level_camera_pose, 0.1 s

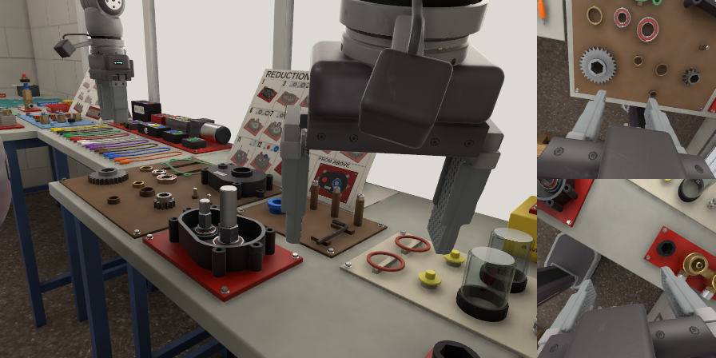R 75 111 251, 3 95 30, 99 0 -10, 94. L -326 121 807, 1 100 0, 69 -1 -72, 56. Base. Camera 1168, 1 30 95, 100 -3 0
R519528313503595530599500490094 L419530452501600500569499428056 B500500500

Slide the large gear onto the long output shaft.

L410532461500600501569501428056
